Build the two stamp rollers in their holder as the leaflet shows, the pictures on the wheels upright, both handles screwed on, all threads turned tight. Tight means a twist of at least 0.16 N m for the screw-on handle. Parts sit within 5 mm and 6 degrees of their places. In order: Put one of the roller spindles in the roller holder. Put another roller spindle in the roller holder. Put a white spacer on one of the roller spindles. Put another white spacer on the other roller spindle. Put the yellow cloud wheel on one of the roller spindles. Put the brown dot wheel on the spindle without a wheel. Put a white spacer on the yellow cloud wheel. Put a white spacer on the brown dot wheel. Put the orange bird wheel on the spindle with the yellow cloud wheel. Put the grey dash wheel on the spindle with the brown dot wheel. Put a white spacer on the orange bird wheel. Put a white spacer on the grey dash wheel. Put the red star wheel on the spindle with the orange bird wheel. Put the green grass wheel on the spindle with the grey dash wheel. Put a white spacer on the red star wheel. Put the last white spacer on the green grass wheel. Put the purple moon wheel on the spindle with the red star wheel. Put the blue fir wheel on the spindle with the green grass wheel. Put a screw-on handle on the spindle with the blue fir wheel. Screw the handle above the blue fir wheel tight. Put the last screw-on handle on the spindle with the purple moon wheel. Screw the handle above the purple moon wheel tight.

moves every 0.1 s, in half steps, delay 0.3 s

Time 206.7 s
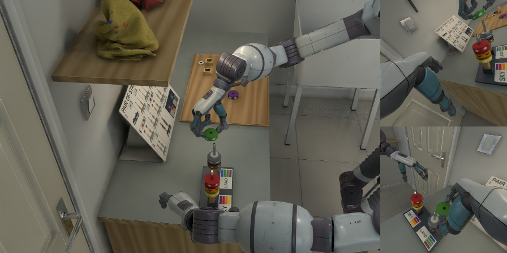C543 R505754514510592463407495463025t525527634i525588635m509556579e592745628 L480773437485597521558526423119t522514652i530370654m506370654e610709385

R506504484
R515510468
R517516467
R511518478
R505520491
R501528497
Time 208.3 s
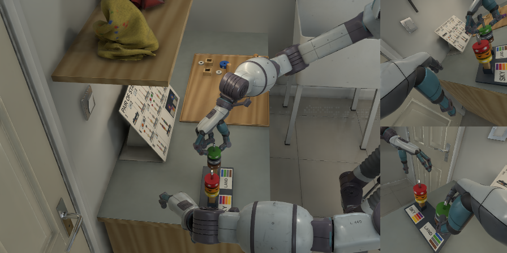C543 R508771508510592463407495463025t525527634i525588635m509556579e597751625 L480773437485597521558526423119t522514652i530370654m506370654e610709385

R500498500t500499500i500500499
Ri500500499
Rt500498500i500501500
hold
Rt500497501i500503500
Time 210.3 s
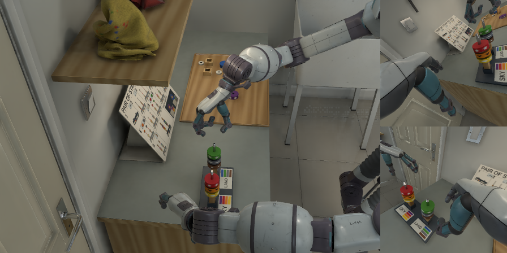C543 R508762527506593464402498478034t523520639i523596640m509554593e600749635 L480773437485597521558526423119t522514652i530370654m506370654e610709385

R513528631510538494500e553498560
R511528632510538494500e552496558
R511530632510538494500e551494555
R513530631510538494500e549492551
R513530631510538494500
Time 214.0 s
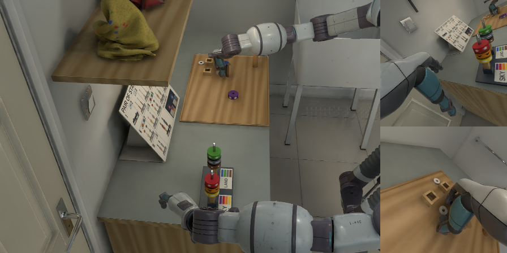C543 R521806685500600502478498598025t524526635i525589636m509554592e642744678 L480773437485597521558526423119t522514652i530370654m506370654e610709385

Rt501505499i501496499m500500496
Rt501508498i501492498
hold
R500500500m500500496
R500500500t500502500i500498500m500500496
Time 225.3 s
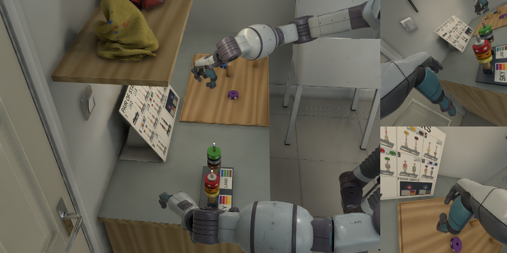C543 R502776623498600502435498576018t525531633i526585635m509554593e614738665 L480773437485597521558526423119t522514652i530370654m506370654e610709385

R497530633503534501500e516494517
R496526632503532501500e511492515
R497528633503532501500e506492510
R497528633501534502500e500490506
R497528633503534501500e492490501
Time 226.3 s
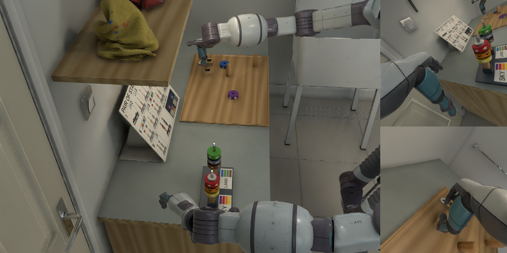C543 R500791690500600502487498599018t525531633i526585635m509554593e620734673 L480773437485597521558526423119t522514652i530370654m506370654e610709385

R497504523503506501500
R498500505
hold
hold
hold
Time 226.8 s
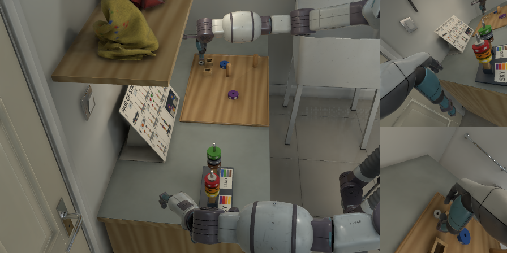C543 R499794707500600502502498600018t525531633i526585635m509554593e614732671 L480773437485597521558526423119t522514652i530370654m506370654e610709385

hold
hold
R499520503
R499540503
R499554503
R499550503
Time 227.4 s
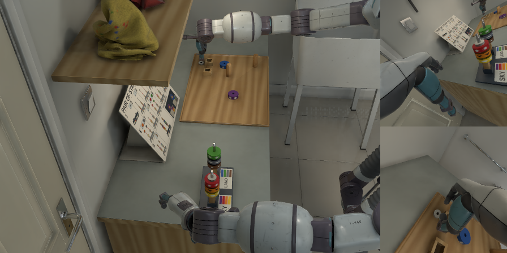C543 R499795707500600503501497600018t525531633i526585635m509554593e615732671 L480773437485597521558526423119t522514652i530370654m506370654e610709385

R498542501
R500532500
R500516500
hold
hold
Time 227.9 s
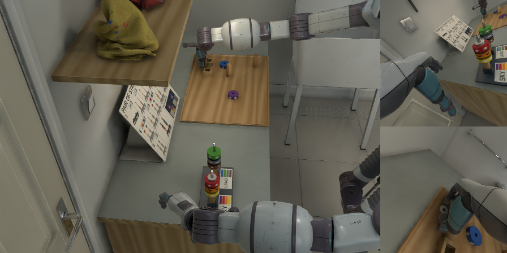C543 R499807707501600502501498600018t525531633i526585635m509554593e613735667 L480773437485597521558526423119t522514652i530370654m506370654e610709385

Rt499500500
Rt500502500i500498500
Rt499505500i500495500
Rt500505500
Ri501495500
R500504500i500495500
Rt500498500i500499500
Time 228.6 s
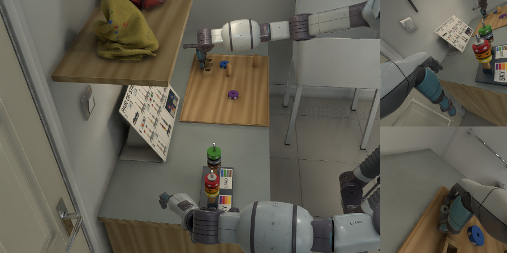C543 R499807707500600503501497600016t524533633i526583635m509554593e613736666 L480773437485597521558526423119t522514652i530370654m506370654e610709385

Rt500500499i500498499m500500498
Rt501503498i501497498m500499496
hold
Rt501505499i501495499m500500496
Rt500504499m500500496
Rm500500496
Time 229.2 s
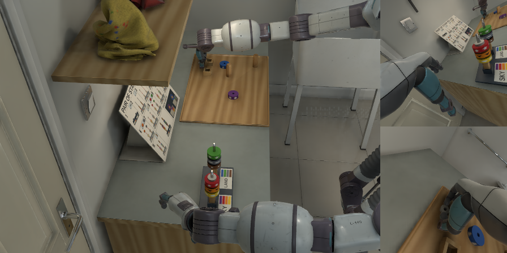C543 R499808708500600503501497600011t524535632i526579634m509554591e613736666 L480773437485597521558526423119t522514652i530370654m506370654e610709385

Rt500505499m500500496
hold
R500502500m500500496
R500490500
R501472497i501494498m500501497
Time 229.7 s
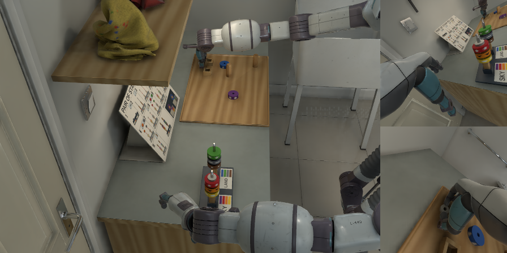C543 R499808708500600503501497600010t525536633i526579635m509554585e613736666 L480773437485597521558526423119t522514652i530370654m506370654e610709385

R500450489
R502438473500496500500e514482522
R503442434500482500500m500501498e527490528
R503454397499468498500e537502526
R506468372499460498500e536512520
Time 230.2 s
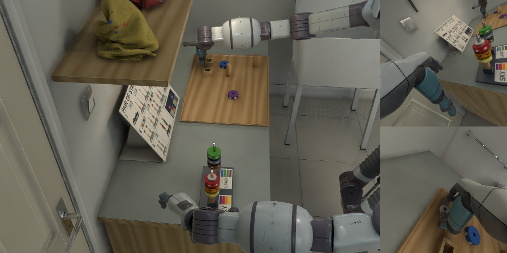C543 R499802707500600503501497600010t525536633i527579635m509555580e614735668 L480773437485597521558526423119t522514652i530370654m506370654e610709385

R503472367497460499500e527510513
R504472364497460499500e518506508
R504474364497460499500e510506502
R503474367497460499500e504506498
R503474367497460499500e497506493
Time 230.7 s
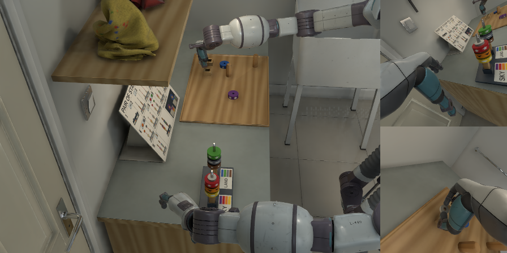C543 R500791682499600504476496597011t525536633i527579635m509556578e622735674 L480773437485597521558526423119t522514652i530370654m506370654e610709385

R503474367497460499500e492506490
R504474364497460499500e486506486
R504474364499460498500e482506482
R502470365499460498500e476504478
R503472367497460499500e473504477
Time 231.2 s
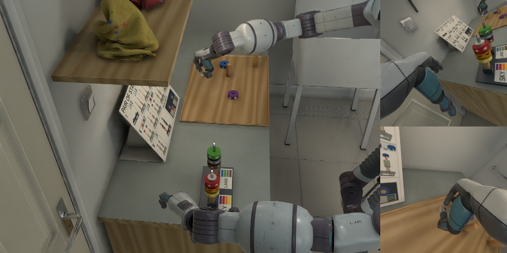C543 R501784648498600503445496583011t525536633i527579635m509556578e623736673 L480773437485597521558526423119t522514652i530370654m506370654e610709385

R503476367497460499500e470506474
R503474367497460499500e465504469
R501470367498460501500e464502465
R503472367498460501500e461502462
R503474367497462499500e458502457
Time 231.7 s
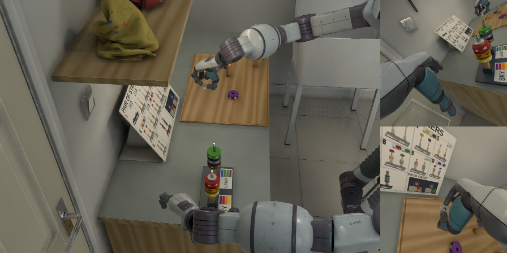C543 R502777614498600502419497559011t525536633i527579635m509556578e617738668 L480773437485597521558526423119t522514652i530370654m506370654e610709385

R504474368499462498500e455500454
R504470368500460500500e454498452
R506474368498460501500e455498449
R503472367498462501500e453496444
R501470367497462499500e451492440
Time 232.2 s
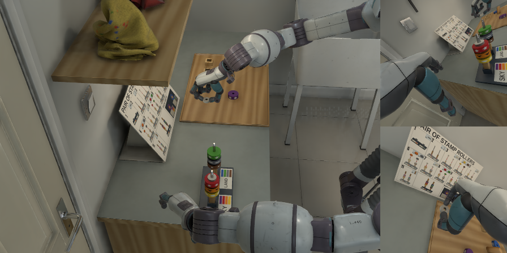C543 R503770581498600501404497529011t525536633i527579635m509556578e606738657 L480773437485597521558526423119t522514652i530370654m506370654e610709385

R503472367497460499500e452490437
R504474368497460499500e454490435
R504472368498462501500e453486433
R503474377498464501500
R503474386498466501500
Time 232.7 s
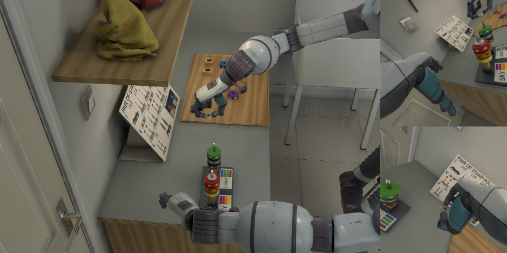C543 R504763547498600500400498494011t525536633i527579635m509556578e594736642 L480773437485597521558526423119t522514652i530370654m506370654e610709385

R502480415498474501500
R501488445498484501500
R501496476498492501500
hold
hold
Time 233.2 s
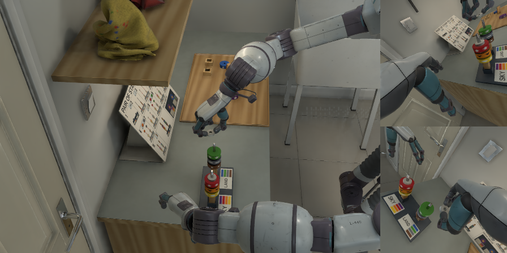C543 R505756517498600500407498464011t525536633i527579635m509556578e583733625 L480773437485597521558526423119t522514652i530370654m506370654e610709385

hold
hold
hold
hold
hold
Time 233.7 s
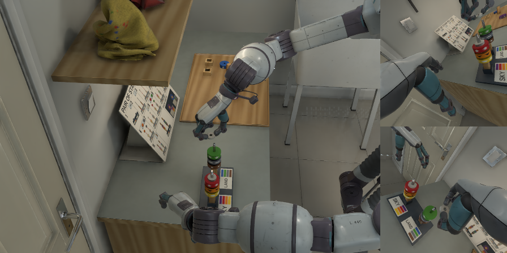C543 R505756514497600499408497461011t525536633i527579635m509556578e582733624 L480773437485597521558526423119t522514652i530370654m506370654e610709385

R507504486499500498500
R512508471
R515514468
R510514476
R506518489
R503518497
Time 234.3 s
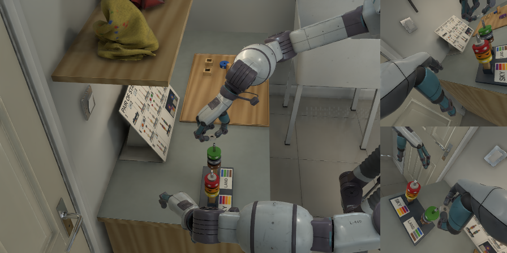C543 R506757511498600498408498461011t525536633i527579635m509556578e582734622 L480773437485597521558526423119t522514652i530370654m506370654e610709385

R500530500498500501500e508510503
R498540501e510512504
R500544500
R502534499
R502518499
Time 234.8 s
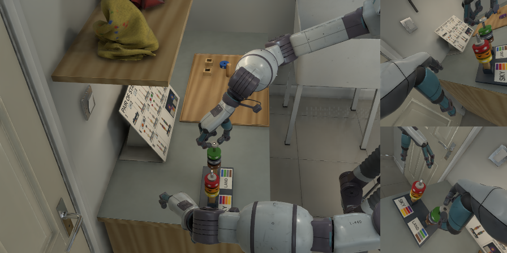C543 R508762508498600498408497461011t525536633i527579635m509556578e583736620 L480773437485597521558526423119t522514652i530370654m506370654e610709385

hold
hold
hold
Rt500504499i500496499
Rt500501500i500498500
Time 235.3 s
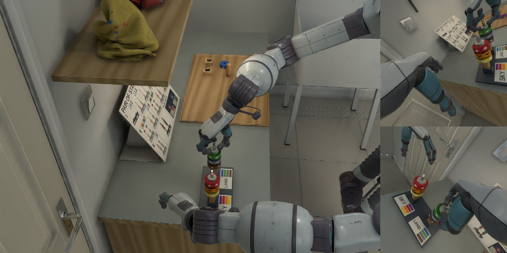C543 R508768508498600498408497461011t525536633i527578635m509556578e585739620 L480773437485597521558526423119t522514652i530370654m506370654e610709385

Rt500499500i500501500
hold
Rt500499500i500502500
Rt500499500
R498500501t500496500i500504500
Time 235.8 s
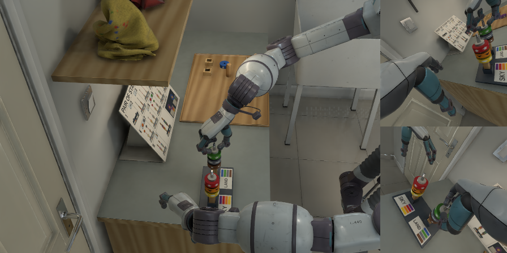C543 R508768508498600498408497461012t524535633i526579635m509556578e585739620 L480773437485597521558526423119t522514652i530370654m506370654e610709385

Rt500493499i499508500m500499504
Rt500491500i498510500m500499507
Rt499490505i498511503m500501509
Rt497492507i498509506m500500508
Rt498496505m500500507
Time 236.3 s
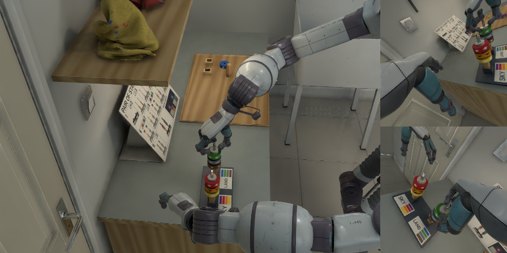C543 R508768508498600498408497461020t524529633i526585635m509555580e585739620 L480773437485597521558526423119t522514652i530370654m506370654e610709385

Rt498498502m500499505
hold
Rm500500502
Rt502500500
R500496500
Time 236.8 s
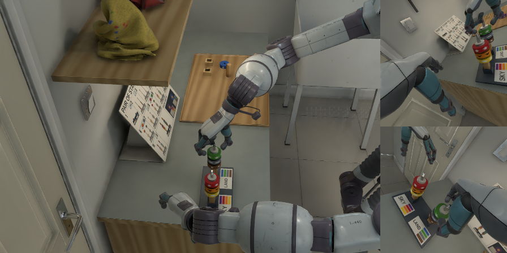C543 R508768508498600498408497461035t522520639i523596641m509554592e585739620 L480773437485597521558526423119t522514652i530370654m506370654e610709385

R501474502
R504452509
R509450544497506499500
R520466585493510499500e525496576
R525496617490512498500e552510604
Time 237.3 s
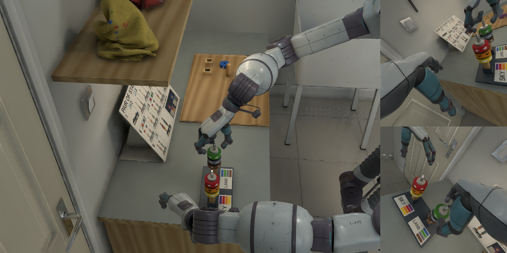C543 R508765508497600498408497461035t523520639i523596641m509554593e585738620 L480773437485597521558526423119t522514652i530370654m506370654e610709385

R526520632490514498500e571520614
R528536636490514498500e583522613
R531540632488514498500e592518611
R528536631488514498500
R528536631490514498500
